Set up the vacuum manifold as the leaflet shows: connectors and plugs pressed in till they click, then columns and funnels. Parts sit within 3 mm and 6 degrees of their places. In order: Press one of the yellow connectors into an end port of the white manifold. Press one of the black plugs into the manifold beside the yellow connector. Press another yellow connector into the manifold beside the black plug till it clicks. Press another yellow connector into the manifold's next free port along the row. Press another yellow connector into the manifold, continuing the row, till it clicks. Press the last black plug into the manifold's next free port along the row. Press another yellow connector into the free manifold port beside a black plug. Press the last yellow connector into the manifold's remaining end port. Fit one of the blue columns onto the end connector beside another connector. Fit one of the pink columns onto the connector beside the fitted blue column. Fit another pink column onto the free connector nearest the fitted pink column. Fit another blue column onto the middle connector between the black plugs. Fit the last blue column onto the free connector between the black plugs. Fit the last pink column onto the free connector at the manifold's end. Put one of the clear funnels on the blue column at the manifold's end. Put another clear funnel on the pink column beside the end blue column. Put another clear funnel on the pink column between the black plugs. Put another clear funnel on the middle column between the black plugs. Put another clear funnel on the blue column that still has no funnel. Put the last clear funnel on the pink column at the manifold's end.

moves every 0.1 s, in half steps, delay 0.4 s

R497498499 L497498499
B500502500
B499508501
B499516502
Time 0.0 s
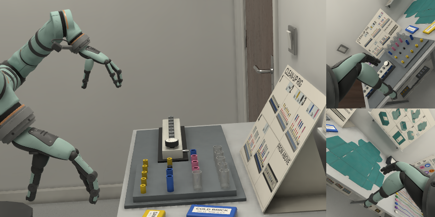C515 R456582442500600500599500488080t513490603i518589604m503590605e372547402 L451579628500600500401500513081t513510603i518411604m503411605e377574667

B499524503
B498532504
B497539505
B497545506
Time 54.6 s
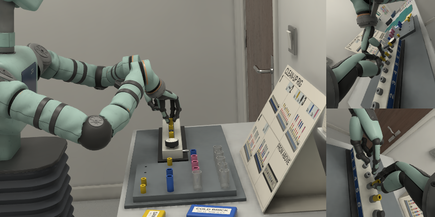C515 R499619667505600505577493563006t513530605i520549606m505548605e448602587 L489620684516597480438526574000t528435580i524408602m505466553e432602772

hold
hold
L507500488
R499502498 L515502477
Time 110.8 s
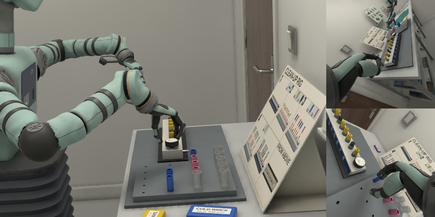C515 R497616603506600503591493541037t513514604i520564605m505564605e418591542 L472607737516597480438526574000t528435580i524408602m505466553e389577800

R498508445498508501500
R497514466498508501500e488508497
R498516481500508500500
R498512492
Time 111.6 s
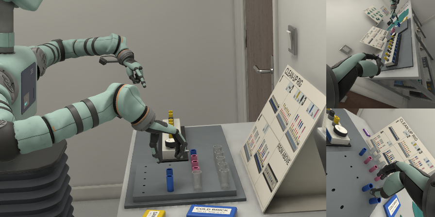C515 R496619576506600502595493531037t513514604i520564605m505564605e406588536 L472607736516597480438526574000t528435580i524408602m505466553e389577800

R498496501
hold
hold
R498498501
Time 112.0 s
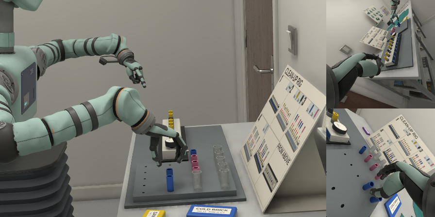C515 R496620575506600502595493530037t513514604i520564605m505564605e405588536 L472607736516597480438526574000t528435580i524408602m505466553e389577800

R497498504
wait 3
R498508501t500505500i500495500m500496500
R498520501
R498526501t500505500i500495500m500496500
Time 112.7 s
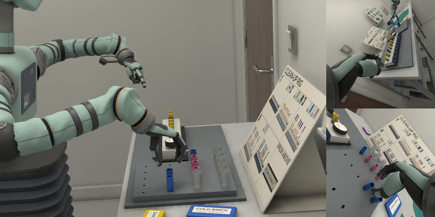C515 R496620576506600502595493530037t513514604i520564605m505564605e405588536 L472607736516597480438526574000t528435580i524408602m505466553e389577800

R497526499t500504500i500495500m500496500
R497518499t500503500i500495500m500496500
R498512501t500503500i500495500m500496500
R498508501t500503500i500495500m500496500
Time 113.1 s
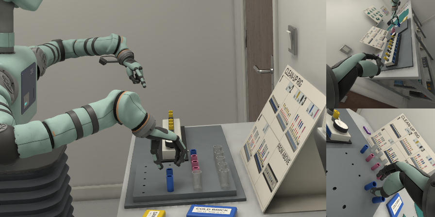C515 R496623576506600502595493530030t513518604i520560605m505561605e405590536 L472607736516597480438526574000t528435580i524408602m505466553e389577800

Rt499504500i500495500m500496500
R497500499i500495500m500496500
R497498499t500504500i500494500m500496500
R498494501t500504500i500494500m500496500
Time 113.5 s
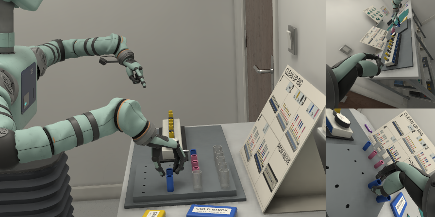C515 R496628576506600502595493530021t513522604i520555605m505557605e405592537 L472607736516597480438526574000t528435580i524408602m505466553e389577800

R498490501t500499500i499499499m500496500
R497482499i499500499m500496500
R497472504m500495500
R498460519t501504500i500498500m500501500
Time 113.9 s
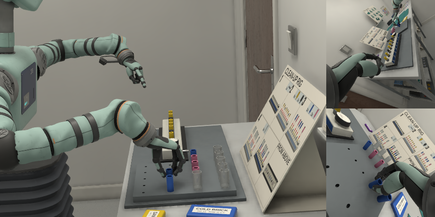C515 R496628576506600502595493530013t513525604i521550606m505552605e405593537 L472607736516597480438526574000t528435580i524408602m505466553e389577800

R499452538t501509498i499496499m500500499
R500460564t500508498i500497499
R501472589t500506499i499497499m500498499
R501476599i499496499m500497499
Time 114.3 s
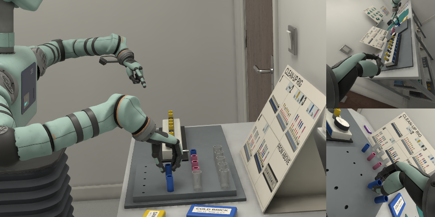C515 R496624577506600502595493530013t512523605i520549605m505548605e405591536 L472607736516597480438526574000t528435580i524408602m505466553e389577800

R501478599t501506499i499495499
R501478599t501507498e567514546
R500476600t501508498m500497499e567512552
R500478600t501509497i499495498
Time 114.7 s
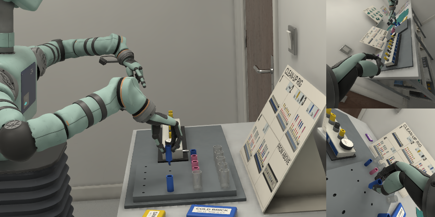C515 R496616596506600502595493530011t512525605i520549605m505549605e416589541 L472607736516597480438526574000t528435580i524408602m505466553e389577800

R499478598
R499480598i499494498
R501482599t501508498
R501486599
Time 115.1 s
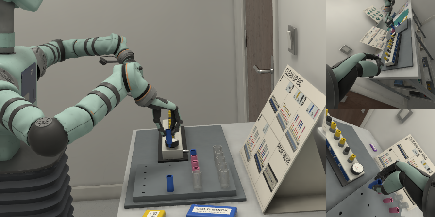C515 R497612615506600502595493530010t512526605i520549606m505549605e427591549 L472607737516597480438526574000t528435580i524408602m505466553e389577800

R500488600
R499490598
R499492598e538498588
R501492598e531498592
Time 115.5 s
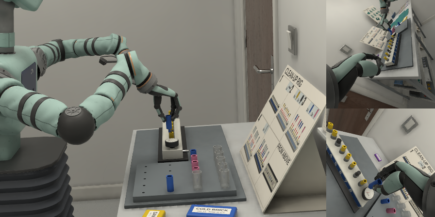C515 R498609638506600502595494530010t512526604i521548606m505549605e441589563 L472607737516597480438526574000t528435580i524408602m505466553e389577800

R501492598
R499492598
R501492598
R501492593
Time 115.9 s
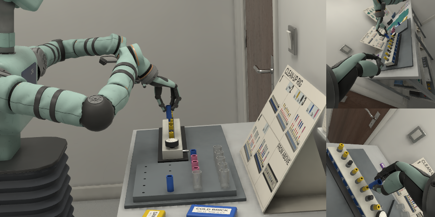C515 R498607661506600502595494530010t512525604i521548606m505549605e452587582 L472607737516597480438526574000t528435580i524408602m505466553e389577800

R501494584
R500494569
R500496555
R499500540
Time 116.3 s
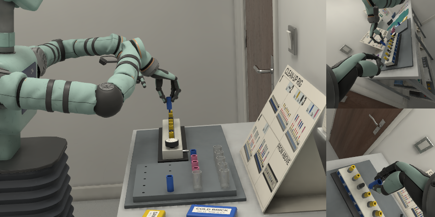C515 R499606686506600501595494530010t512525604i521548606m505549605e456584608 L472607737516597480438526574000t528435580i524408602m505466553e389576800

R497506526
R497506512t502507498
R499504503t502506499i499496498m500498499
hold
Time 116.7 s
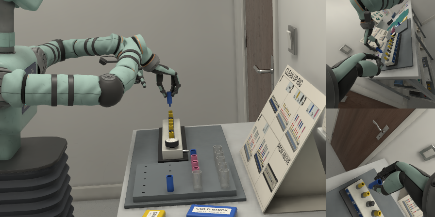C515 R499606700506600502595494530010t512525604i521548606m505549605e455581621 L472607737516597480438526574000t528435580i524408602m505466553e389576800

hold
hold
hold
hold
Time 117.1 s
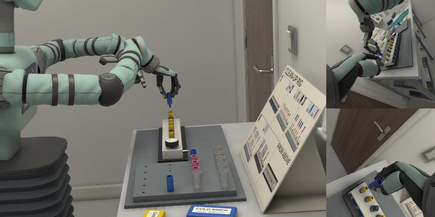C515 R499608702506600502595493530011t513525605i521548605m505549605e455582623 L472607737516597480438526574000t528435580i524408602m505466553e389576800

R497496495
hold
hold
hold
hold
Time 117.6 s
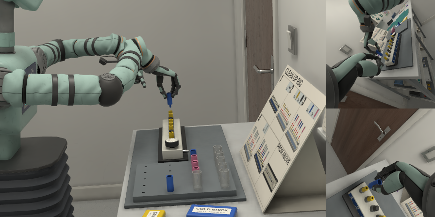C515 R499608702506600502595493530011t513525605i521548605m505549605e455582623 L472607737516597480438526574000t528435580i524408602m505466553e389576800

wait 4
R496502497
R496508497
R496508497
R496506497
R496506497
R496506497
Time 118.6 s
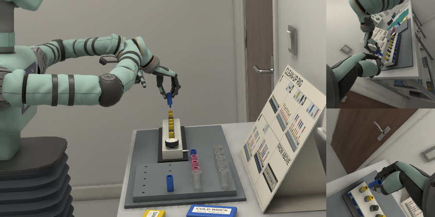C515 R499608701506600502595493530011t513525605i521548605m505549605e455582622 L472607737516597480438526574000t528435580i524408602m505466553e389576800

R497508499
R499510498
R499510498
R499508498
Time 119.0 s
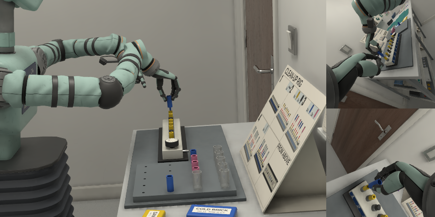C515 R499610701506600502595493530011t513525605i521548605m505549605e455584622 L472607737516597480438526574000t528435580i524408602m505466553e389576800

hold
hold
Rt501508498i498495499
Rt501507498m500499500
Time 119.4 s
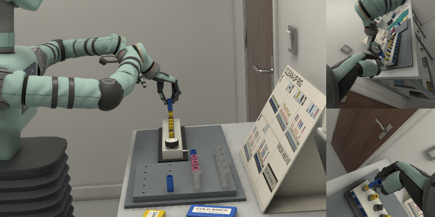C515 R499613701506600502595493530011t513525605i521548605m505549605e454585622 L472607737516597480438526574000t528435580i524408602m505466553e389576800

hold
hold
R497498499t500503499i500497499
R497496499t500500501i501500500m500499500
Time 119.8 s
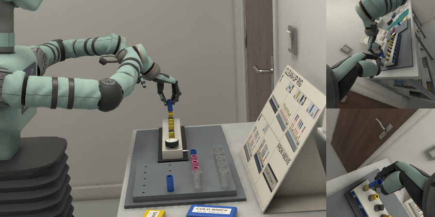C515 R499614701506600502595493530011t513525605i521548605m505549605e454585622 L472607737516597480438526574000t528435580i524408602m505466553e389576800

Rt500499500i500501500m500501500
Rt500499500i500502500m500502500
Rt500498500i499503500m500503500
Rt500497500i500503500m500503500
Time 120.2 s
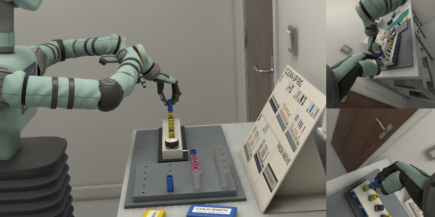C515 R500614702506600502595493530011t513525604i520549606m506549605e454585622 L472607737516597480438526574000t528435580i524408602m505466553e389576800

Rt500492500i500510500m500509500
R496494497t500490500i500513500m500512500
R496482497t500494500
R497470495
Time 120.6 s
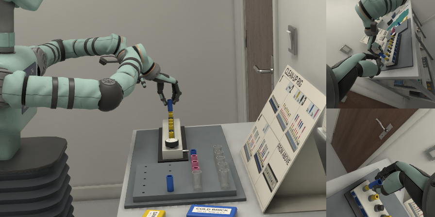C515 R500614702506600502595493530015t512523605i520551606m506551605e454585622 L472607737516597480438526574000t528435580i524408602m505466553e389576800

R501466475
R503466452
R507480423
R511498404
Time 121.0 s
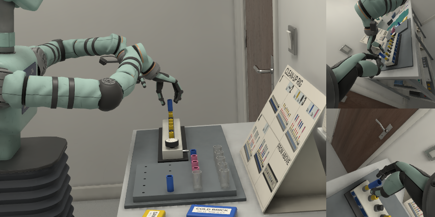C515 R499612702506600502595493530034t512515605i520562606m506562605e454585622 L472607737516597480438526574000t528435580i524408602m505466553e389576800

R513506394
R511508395498500501500
R511508395
R512508396
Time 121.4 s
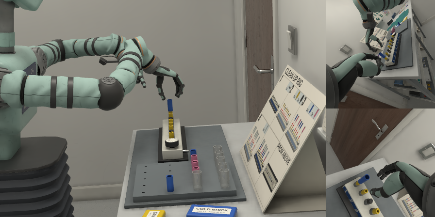C515 R501607692507600502595493530037t512515605i520564606m506564605e456584613 L472607737516597480438526574000t528435580i524408602m505466553e389576800

R512508396
R511506395
R511508395
R512508396
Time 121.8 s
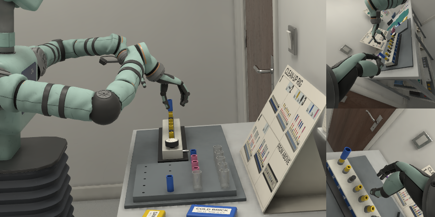C515 R504609669507600502595493530037t512515605i520564606m506564605e454588593 L472607737516597480438526574000t528435580i524408602m505466553e389577800

R512506396
R512506396
R512508396
R510508397
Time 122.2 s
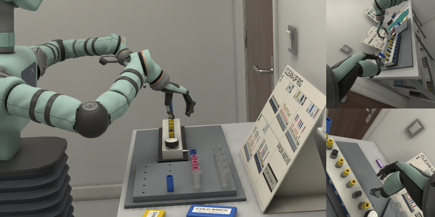C515 R507611646507600502595493530037t512515605i520564606m506564605e448590574 L472607737516597480438526574000t528435580i524408602m505466553e389577800

R510506402
R510506411
R508508429
R505512446
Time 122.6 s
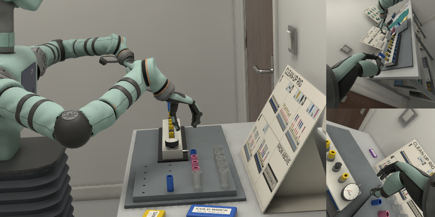C515 R510613623506600502595493530037t512515605i520564606m506564605e438591560 L472607737516597480438526574000t528435580i524408602m505466553e389577800

R502518463
R499518480
R500512491
R499506498
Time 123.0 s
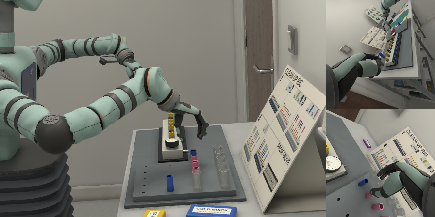C515 R512615603506600502595493530037t512515605i520564606m506564605e430591552 L472607736516597480438526574000t528435580i524408602m505466553e389577800

hold
hold
hold
hold
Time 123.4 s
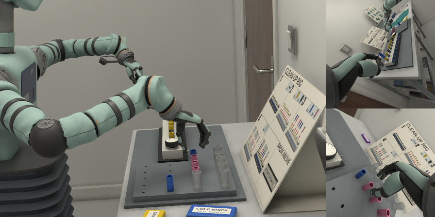C515 R513619598506600502595493530037t512515605i520564606m506564605e428592550 L472607736516597480438526574000t528435580i524408602m505466553e389577800

hold
R498498501
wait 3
R497510499t500508500i500493500m500495500
R498522501
R498524501i500493500m500495500
R497522499t500506500i500493500m500495500
